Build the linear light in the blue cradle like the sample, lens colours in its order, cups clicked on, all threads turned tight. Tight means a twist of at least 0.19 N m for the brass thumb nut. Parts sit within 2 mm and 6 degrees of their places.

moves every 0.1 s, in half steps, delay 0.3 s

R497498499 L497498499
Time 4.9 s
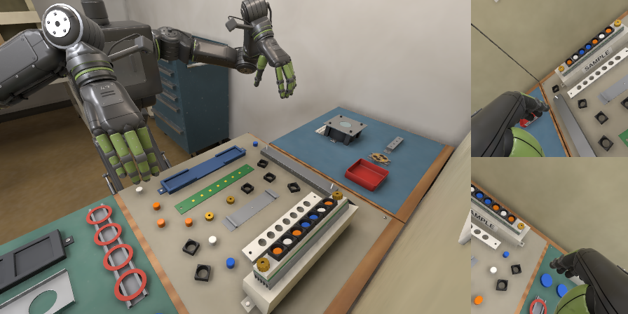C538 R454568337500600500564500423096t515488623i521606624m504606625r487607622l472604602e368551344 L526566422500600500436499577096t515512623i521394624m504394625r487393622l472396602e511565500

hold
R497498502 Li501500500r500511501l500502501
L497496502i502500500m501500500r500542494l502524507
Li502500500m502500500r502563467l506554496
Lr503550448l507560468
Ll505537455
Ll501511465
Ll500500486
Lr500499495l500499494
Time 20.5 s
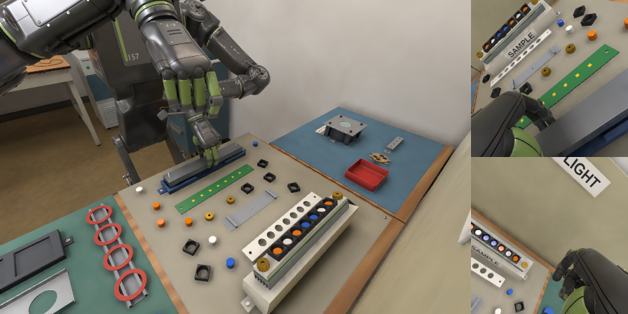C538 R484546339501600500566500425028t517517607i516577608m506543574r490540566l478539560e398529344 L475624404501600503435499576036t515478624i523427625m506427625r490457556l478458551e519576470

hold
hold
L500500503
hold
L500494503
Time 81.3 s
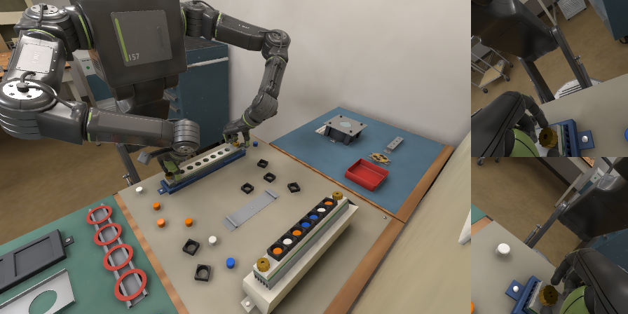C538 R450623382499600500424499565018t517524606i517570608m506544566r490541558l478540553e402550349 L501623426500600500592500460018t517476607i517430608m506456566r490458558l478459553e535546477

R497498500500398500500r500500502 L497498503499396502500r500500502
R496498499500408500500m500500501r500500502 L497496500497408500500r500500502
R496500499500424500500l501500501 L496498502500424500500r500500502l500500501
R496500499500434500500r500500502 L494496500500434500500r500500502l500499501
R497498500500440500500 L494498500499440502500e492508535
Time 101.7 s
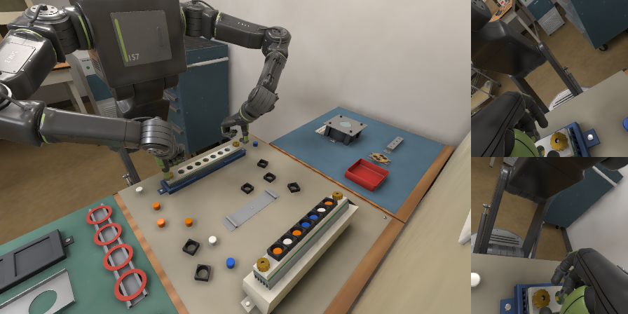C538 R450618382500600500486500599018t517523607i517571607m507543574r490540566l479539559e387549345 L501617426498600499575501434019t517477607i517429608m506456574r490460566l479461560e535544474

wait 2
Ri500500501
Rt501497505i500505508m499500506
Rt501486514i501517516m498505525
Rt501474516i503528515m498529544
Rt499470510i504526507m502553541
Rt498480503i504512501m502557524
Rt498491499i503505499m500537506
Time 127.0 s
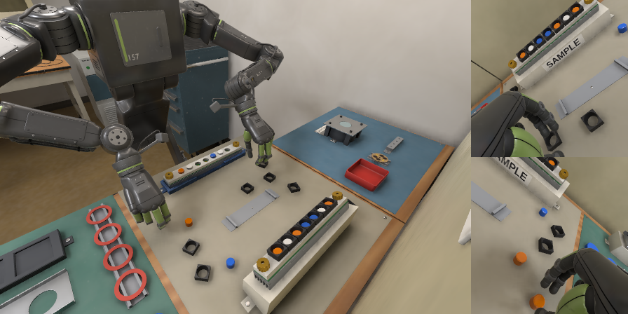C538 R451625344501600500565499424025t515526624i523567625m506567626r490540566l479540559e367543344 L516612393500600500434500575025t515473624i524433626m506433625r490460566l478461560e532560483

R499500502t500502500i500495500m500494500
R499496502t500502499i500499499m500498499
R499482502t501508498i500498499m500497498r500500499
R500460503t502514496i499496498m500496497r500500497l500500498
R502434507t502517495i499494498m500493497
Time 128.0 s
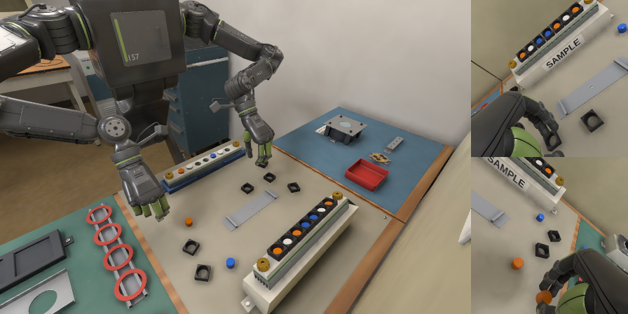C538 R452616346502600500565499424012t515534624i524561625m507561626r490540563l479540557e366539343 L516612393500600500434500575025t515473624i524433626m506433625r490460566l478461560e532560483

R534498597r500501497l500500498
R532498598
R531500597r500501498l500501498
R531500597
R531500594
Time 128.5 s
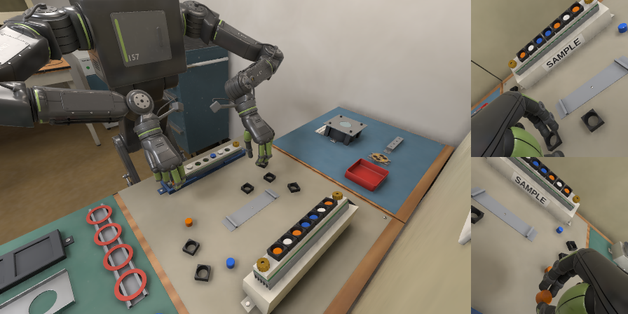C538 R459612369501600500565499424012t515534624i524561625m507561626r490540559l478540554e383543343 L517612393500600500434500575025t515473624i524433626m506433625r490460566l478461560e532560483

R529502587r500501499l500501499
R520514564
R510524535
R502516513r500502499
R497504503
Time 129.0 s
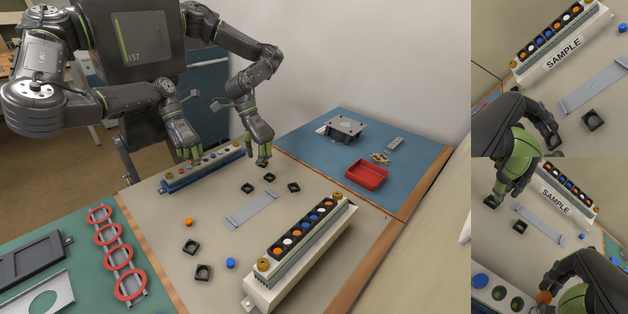C538 R468613394501600500565499424012t515534624i524561625m507561626r490541557l478541552e408551351 L517612394500600500434500575025t515473624i524433626m506433625r490460566l478461560e532560483

hold
hold
R497504500 L509492486
R494510500 L522488471
R494514500 L527494465
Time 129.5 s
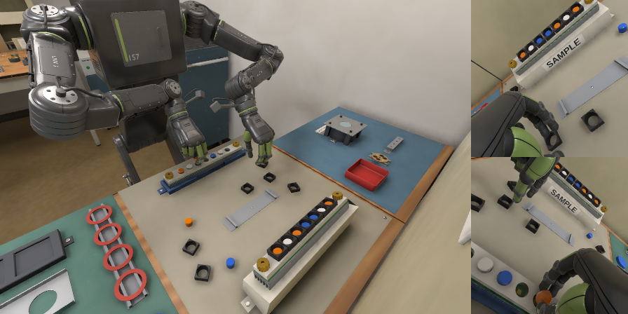C538 R469617399501600500565499424012t515534624i524561625m507561626r490543556l478542551e412555355 L517612393500600500434500575025t515473624i524433626m506433625r490460566l478461560e532560483

R497512500t501510497i499495498m499494497 L523504467
R499506502t500503499i500498499m500498499 L514504480
R499502502t500499500i500501500m500501500
Rt500497500i500503500m500503500
Rt500496500i500506500m500506500
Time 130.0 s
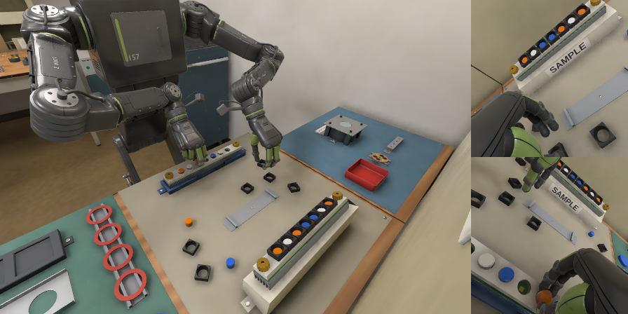C538 R469619399501600500565499424012t515534624i524561625m506561626r490543556l478542551e411556355 L522612387500600501434500575025t515473624i524433626m506433625r490460566l478461560e531559478

R497500500t500495500i500507501m500507501r500498504l501498502
R497496497m500506501l500499503
R496482492i499505501r500498507l501498506
R495468478r500500504l500500504
R493464447i500498500m500499500r500500502l500500502
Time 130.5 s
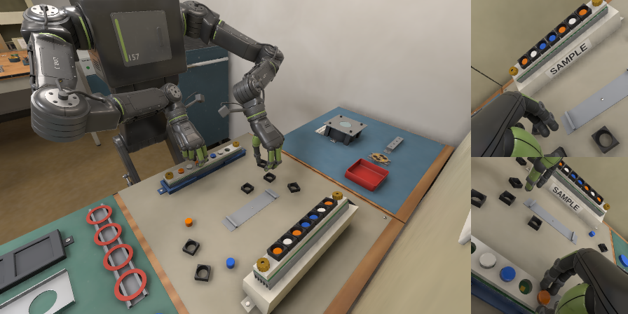C538 R469620399501600500565499424021t515529624i524565625m506565625r490543557l478541552e411556355 L523612386500600500434500575025t515473624i524433626m506433625r490460566l478461560e531559478

R490468418m500498500r500500502l500500502
R486470405
R487472400r500500502
R487472400r500500502l501500501
R489472399
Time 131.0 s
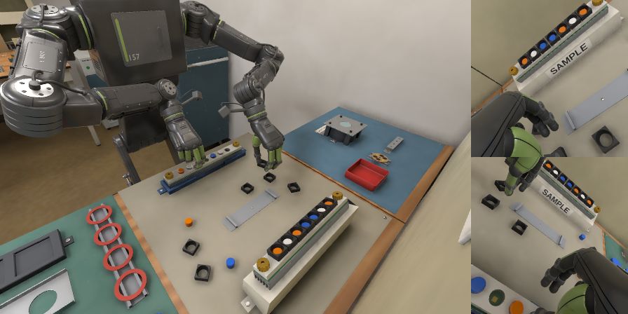C538 R468613388501600500565499424026t515527624i524568626m506568626r490541563l478540557e403549349 L523612386500600500434500575025t515473624i524433626m506433625r490460566l478461560e531559478

R489474402r500499501
R489474402
R487472400l500499501
R489472402
R489474402
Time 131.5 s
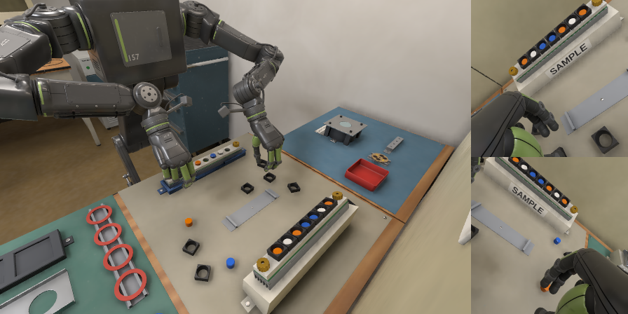C538 R465606361501600500565499424026t515526624i524567626m506567626r490541566l479540559e384538342 L523612386500600500434500575025t515473624i524433626m506433625r490460566l478461560e531559478

R488474403
R489472402
R489472402
R489474404
R489474407
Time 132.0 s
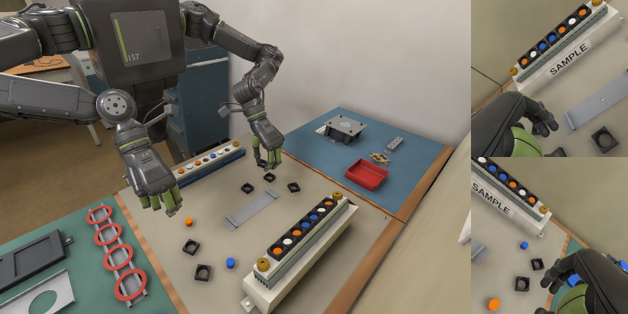C538 R463600334501600500565500424026t515526624i524567626m506567626r490540566l479539560e372532342 L523612386500600500434500575025t515473624i524433626m506433625r490460566l478461560e531559478

R491478427
R494484451
R498490477
hold
hold
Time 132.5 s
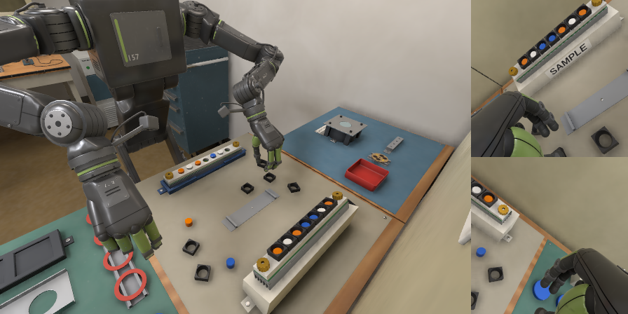C538 R460593308501600501565500424026t515526624i524567626m506567626r490540566l479539560e369529342 L523612386500600500434500575025t515473624i524433626m506433625r490460566l478461560e531559478

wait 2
R499498502
hold
L502498501
hold
L500498503
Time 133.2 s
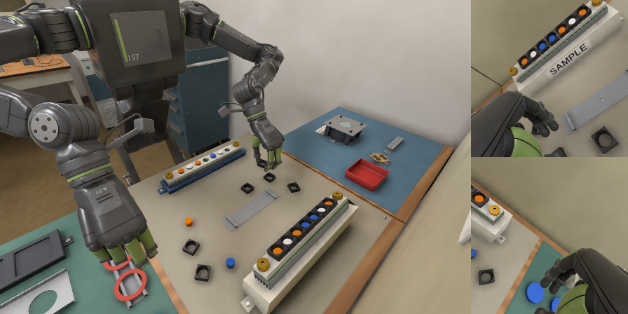C538 R460592305501600500565499424026t515526624i524567626m506567626r490540566l479539560e370528342 L523612386500600500434500575025t515473624i524433626m506433625r490460566l478461560e531559478

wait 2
L484494491e497494482
L466490479
L443494459
L423504445
L412510436
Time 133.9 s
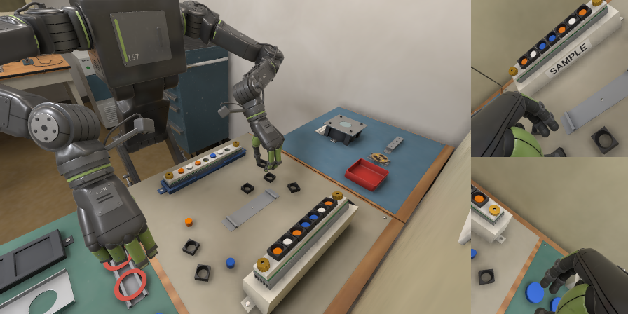C538 R460592305501600500565499424026t515526624i524567626m506567626r490540566l479539560e370528342 L522612385500600500434500575025t515473624i524433626m506433625r490460566l478461560e531559477

L412514436e449516415
L413514439e445510417
L414514440e438512421
L414514440e431512426
L414516440e425510431
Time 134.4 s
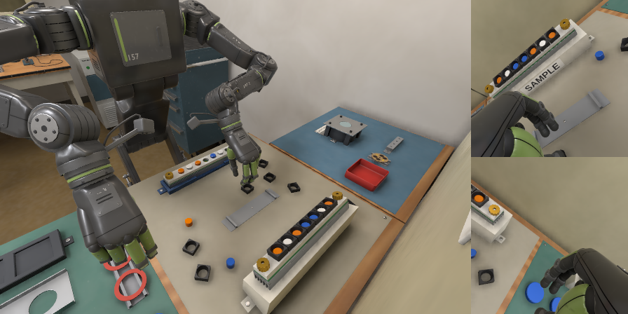C538 R460593305501600500565499424026t515526624i524567626m506567626r490540566l479539560e370528342 L502613370500600501434500575025t515473624i524433626m506433625r490460566l478461560e522563458

L415518439e418506433
L422522444e418504442
L438522458
L461520475
L482510490
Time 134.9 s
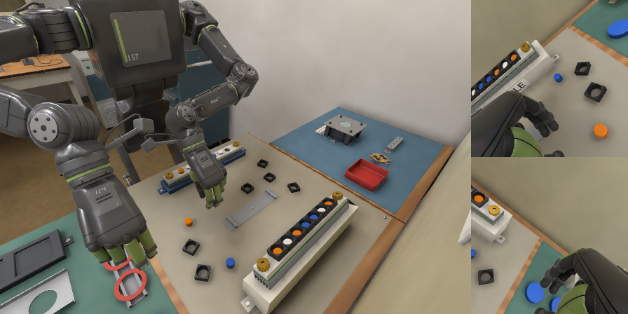C538 R460592305501600500565499424026t515526624i524567626m506567626r490540566l479539560e370528342 L479618353500600501434500575025t515473624i524433626m506433625r490460566l478461560e503566438

hold
hold
hold
L500510503
L500522503
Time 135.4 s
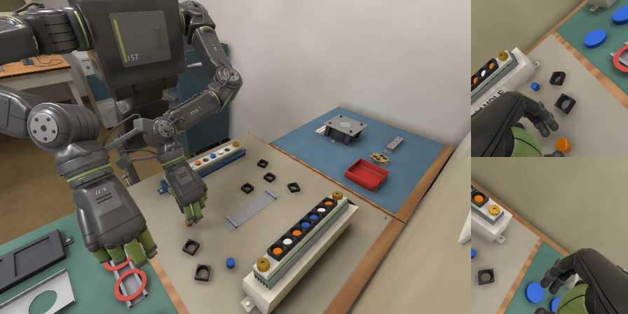C538 R460592305501600500565499424026t515526624i524567626m506567626r490540566l479539560e370528342 L470623346500600501434500575025t515473624i524433626m506433625r490460566l478461560e492567431

L500526503
L502522501t500495500i500505500m500505500
L500514503m500510500
L500506503t500495500i500506500m500504500
Lt500495500i500506500m500505500
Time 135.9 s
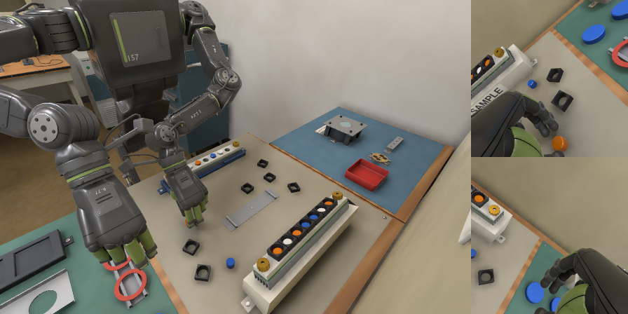C538 R460592305501600500565499424026t515526624i524567626m506567626r490540566l479539560e370528342 L470627346500600500434500575025t515473624i524433626m506433625r490460566l478461560e491568432

L500496503t500498500i500501500m500501500
L500478503t501494498i499502499m500503499r500500499l501499499
L500454506t502489496i499504498m500504498r500500497l501500497
L504428514t502487495i499506497m500505497l501500497e529468496
L510416529t501487496i499508497m500506497r500500497l501500497e546460502
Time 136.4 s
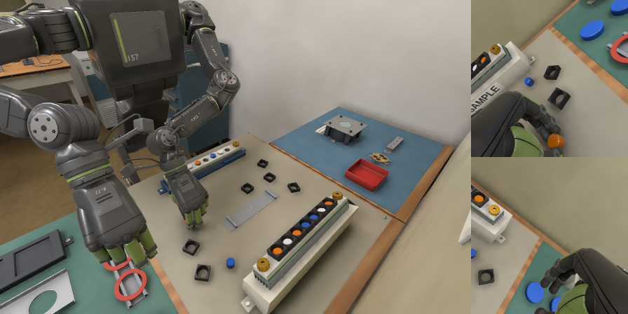C538 R460592305501600500565499424026t515526624i524567626m506567626r490540566l479539560e370528342 L470629345500600500434500575014t515469625i524439626m506441626r490460566l478461560e490569432

L521442562m500507498r500500497l501499497e563478527
L532478592t501487496e573504554
L536496606r500500497l500500498e572514566
L536500609t501486496m499506497l500500498e566514571
L535500608r500499497l500500498e560510574
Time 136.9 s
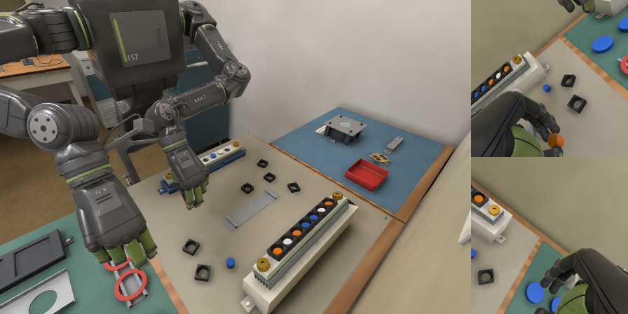C538 R460592305501600500565499424026t515526624i524567626m506567626r490540566l479539560e370528342 L472613352500600500434500575012t515467624i524439625m507441625r490460562l479461556e501563434

L535500608e556506579
L535500608r500499498l500499499e552502584
L535500608e547498587
L536500609e545494593
L536500609r500499499l500499499e541490597
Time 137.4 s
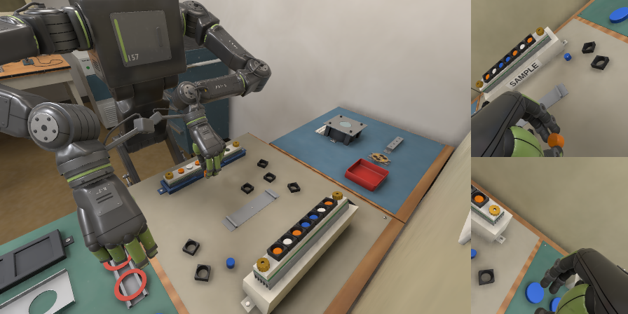C538 R460592305501600500565499424026t515526624i524567626m506567626r490540566l479539560e370528342 L481613380501600500434501575012t515467624i524439625m506442625r490459558l479460553e518566455

L535500608e534484599
L531504600
L523516572r499499499
L514524543
L506518518
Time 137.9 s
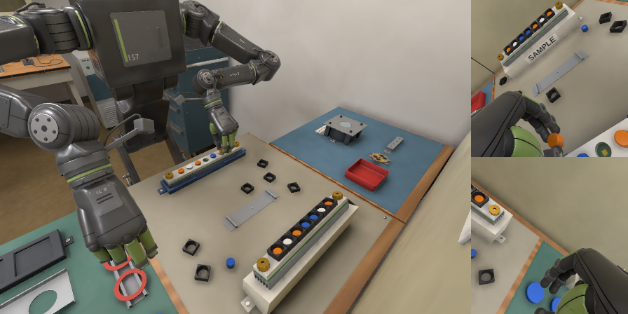C538 R460592305501600500565499424026t515526624i524567626m506567626r490540566l479539560e370528342 L490613409501600500434501575012t515467624i524439625m506442625r490458557l478459551e530564481

L500506506
hold
hold
R516508509500502500500 L499504504
R535522514500508500500 L499510504
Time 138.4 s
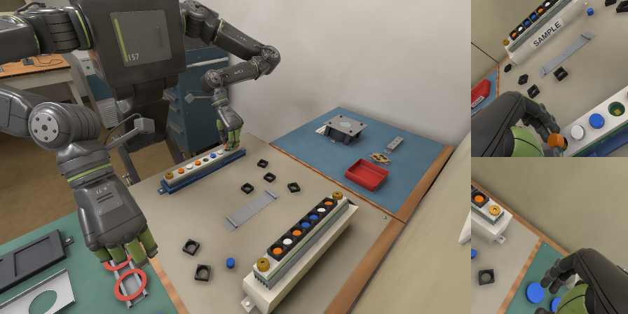C538 R460592305501600500565499424026t515526624i524567626m506567626r490540566l479539560e370528342 L494617420500600500434500575012t515467624i524439625m506442625r490457556l478458551e531563493

R557538519500518500500 L500514503
R572546524500530500500 L502512501t500490497i499506499m500505498
R575546526497536500500e602524510 L502508501t500497499i500502499m500502499
R569544524497536500500e601524517 L500504503t500501500i500499500m500499500
R566544524498536499500 Lt500503500i500496500m500497500
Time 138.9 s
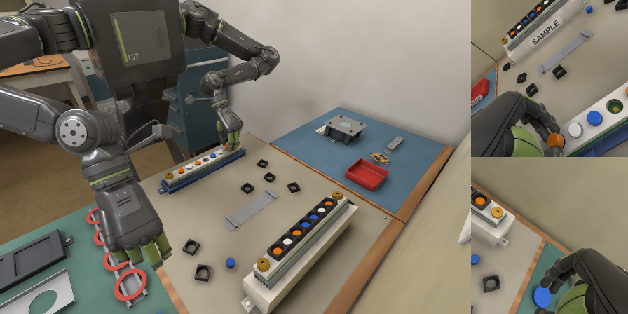C538 R467597307501600501560500420025t515526624i524567626m506567626r490540566l479539560e378531342 L494619420501600500434500575012t515467624i524439625m506442625r490457556l478458551e531564494

R564546523500538500500 Lt500505500i500495500m500495500
R567550523500536500500 L499502504
R570552523498534499500 L500498503t500507500i500494500m500492500r500500501l500500501
R554546520497524500500 L507484501t500509500i500487500m500486500r500500503l500500503
R537536515497512500500 L520468498500502500500i499486500m500487500r500501503l500501503
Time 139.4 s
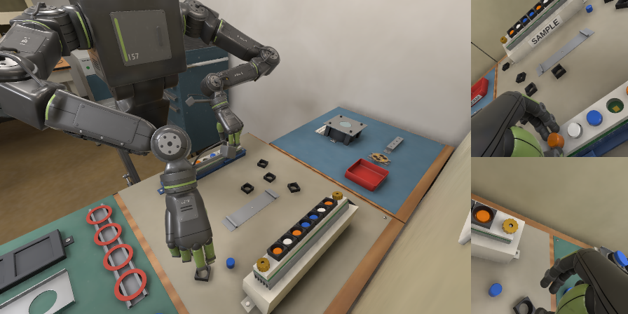C538 R486611314501600500529500404025t515526624i524567626m506567626r490540566l479539560e405539348 L494620420501600500434500575016t515469624i524437625m506439625r490457556l478458551e531564494

R515518504498504499500 L548462496500508500500i500495500m500494500r500502506l501502505
R502504501 L576466494500514500500i500501500r500502505
L592476494500520500500m500502500r500500504l500500503
R496498502 L596484492500526500500r500500502l500500502
R497498500500500500500 L600488490500528500500r500500502e508446546
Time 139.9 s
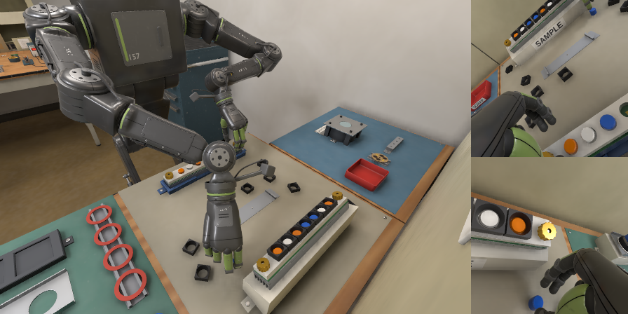C538 R499622318501600499511499401025t515526624i524567626m506567626r490540566l479539560e424548361 L500615420500600500436500577041t515480624i524422625m506424625r490459560l478460555e533559498

R497498500 L601486491498526499500l501500501
L599486492498524499500r500500502l501500501
L591492491498520499500
L569502493498512499500l500501501
L542510496
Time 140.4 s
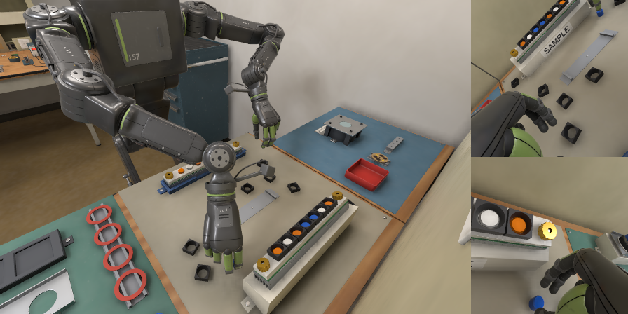C538 R499622318501600499511499401025t515526624i524567626m506567626r490540566l479539560e425548361 L526611418500600501455499589040t515481624i524425625m506426625r490459565l478460558e535544512

L520508498
hold
hold
hold
hold
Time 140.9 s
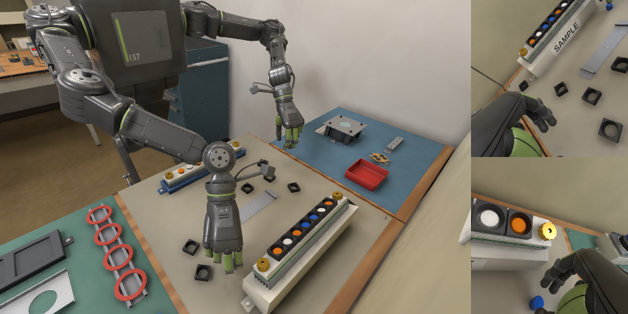C538 R499622318501600499511499401025t515526624i524567626m506567626r490540566l479539560e424548360 L543612416500600500464500593040t515481624i524425625m506426625r490459566l478461560e535542513

hold
R494498500 L493498499
hold
hold
hold
R499508502
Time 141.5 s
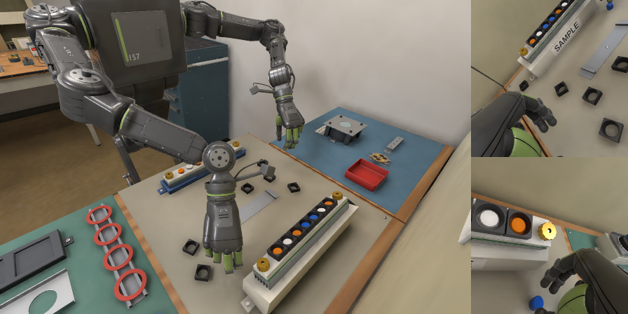C538 R499622318501600499511499401025t515526624i524567626m506567626r490540566l479539560e424548360 L543612416500600500464500593040t515481624i524425625m506426625r490459566l478461560e535542513

R497520500
R496528502
R494526500t500506500i500493500m500494500
R496516502501500498500t500510500
Rt500505500i500493500m500494500
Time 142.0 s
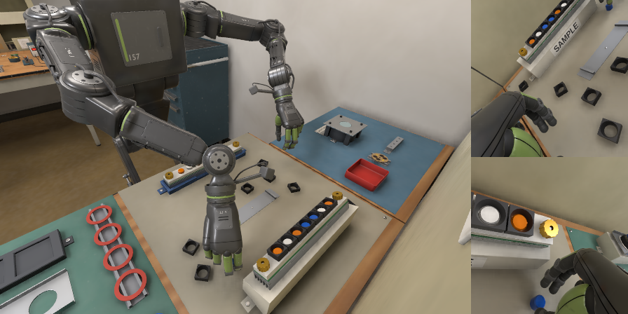C538 R499624318501600499511499401025t515526624i524567626m506567626r490540566l479539560e425550361 L543612416500600500464500593040t515481624i524425625m506426625r490459566l478461560e535542513

Rt500502500i500495500
R496496505t501505498i499496498m500496498l500501499
R494488516t501511496i499495497m500495497r500500497l500500498
R489478535i499496498l501500497
R480474564500498500500r500500497l501500497
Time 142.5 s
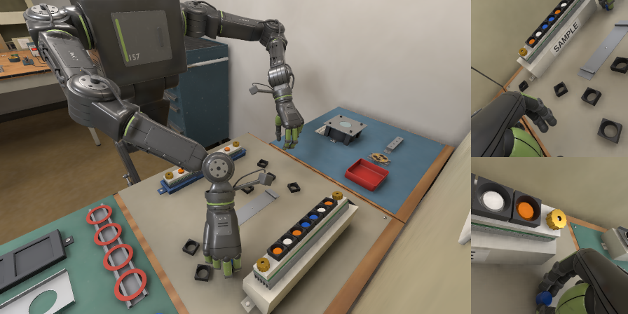C538 R499628318502600500511500401014t515531625i524560626m506562626r490540566l479539560e425552363 L543612416500600500464500593040t515481624i524425625m506426625r490459566l478461560e535542513

R473476587500494500500t501510497r500500497
R470480600502492501500t501511497i499494498m499494498r500500497l501500497
R469482605502490501500t501512496i499493498m499493497r500500497
R471484606502488501500t501513496r500500497l500500498
R472484605500486500500r499500497l500500498
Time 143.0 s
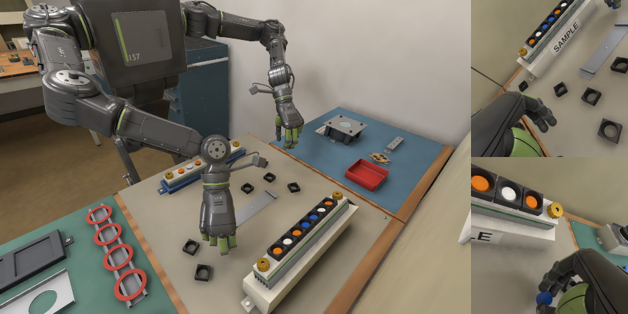C538 R495624331502600500513499401012t515533624i524560625m506561625r491540562l479539556e419547356 L543612416500600500464500593040t515481624i524425625m506426625r490459566l478461560e535542513

R472484605500486500500i498494498r499501498l500501498
R471484606502486501500t502513496
R471484606502486501500
R470484603502486501500r500501499l500501499
R472484605502486501500
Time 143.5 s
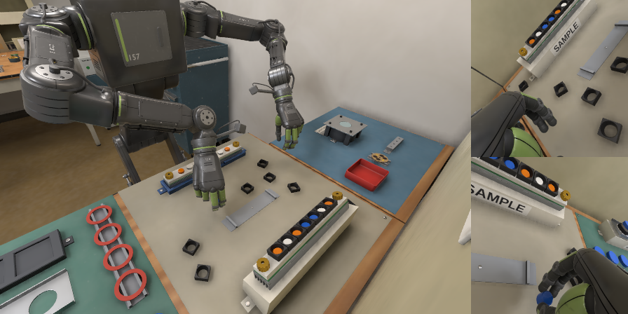C538 R488620359502600499524499403012t515533624i524559625m506561625r490540558l479539553e415544353 L543612416500600500464500593040t515481624i524425625m506426625r490459566l478461560e535542513

R471484606502488501500
R472488605502490501500r500502499l500501499
R471492599500492500500
R478500576500496500500e529526530
R486508548t501509498i499496499m500496499
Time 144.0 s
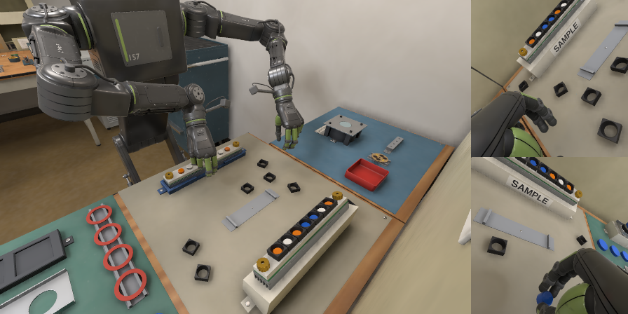C538 R480616387501600500536500407012t515533624i524559625m506561625r490541557l479541551e420545357 L543612416500600500464500593040t515481624i524425625m506426625r490459566l478461560e536542513

R492508525
hold
Ri499495498
hold
hold
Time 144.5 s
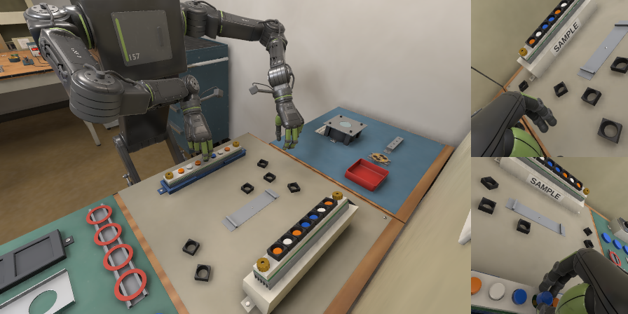C538 R475616405501600500539500408012t515533624i523560626m506561625r490543556l478542551e427550364 L543612416500600500464500593040t515481624i524425625m506426625r490459566l478461560e536542512

hold
R497504500500498500500 L490494487500498500500
R500510500 L480492470500492500500
R500512500 L473500454500480500500
R497512500t500507498i500496499m500496498 L467512446500472500500
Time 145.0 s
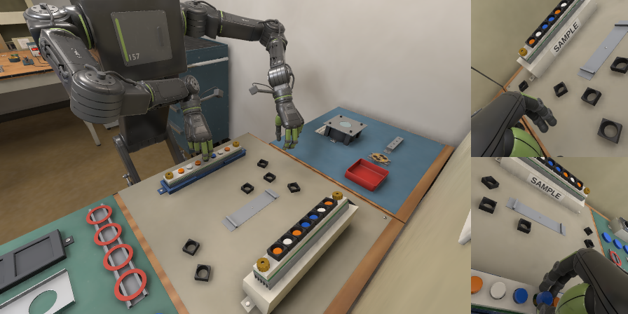C538 R475616405501600500539500408012t515533624i523560625m506561626r490543556l478542551e427550364 L543612416500600500464500593040t515481624i524425625m506426625r490459566l478461560e536542512

R497508500t500502500i500499500m500499500 L468518444500468500500
R497504500t500499500i500501500m500501500 L469520447500466500500e495534425
Rt500497500i499503500m500503500 L470522449501466498500e492530423
Rt500495500i500505500m500505500 L470526449501468498500e486532423
R496500502t501494500i500506500m500506500r500500503l500498504 L474528460500476500500
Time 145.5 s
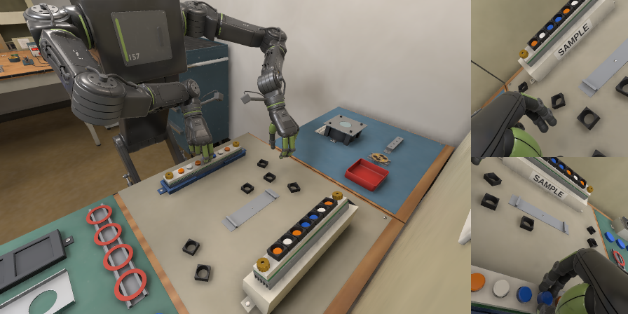C538 R475619405501600500540500408013t514533624i524560625m506561625r490543556l478542551e427552364 L536614404500600500447500585040t515481624i524425625m506426625r490459566l478461560e536548499

R497496500t501492500i500508500m501507500r500499504l500499503 L482526472500486500500
R497480495t501489500i500514500m501512500r500498507l501498506 L490514487
R497464482t500493500i500510500m501509500l500500503
R496468449500498500500i500504500m500503500r500500503l500500503
R496482415500492500500i500499500r500500502l500500502
